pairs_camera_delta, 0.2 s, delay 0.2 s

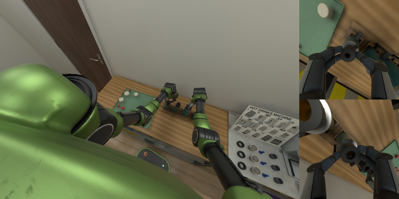R 376 68 931, -20 62 75, -83 30 -47, 38, tips 0 -26 144, 12 28 146, -12 30 146. L 195 24 1000, -17 53 83, 98 3 18, 27, tips 0 21 145, 12 -23 146, -12 -23 146. Base. Head 31 58. Camera 1020, 0 -53 -84

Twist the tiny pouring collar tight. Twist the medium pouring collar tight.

R: position x=+0 y=+6 z=+4 rotation rx=-0.4 ry=+17.5 rz=+27.7 grip=-15 thumb thumb_x=+0 thumb_y=+11 thumb_z=-3 index index_x=+0 index_y=-11 index_z=-2 middle middle_x=+0 middle_y=-13 middle_z=-3 | L: position x=-2 y=+4 z=+3 rotation rx=-0.4 ry=+16.8 rz=+27.6 grip=-16 thumb thumb_x=+0 thumb_y=-11 thumb_z=-4 index index_x=+0 index_y=+10 index_z=-3 middle middle_x=+0 middle_y=+10 middle_z=-3 | base forward=+0 left=+0 turn_left=+0.0 | head pan=-0.1 tilt=+0.0
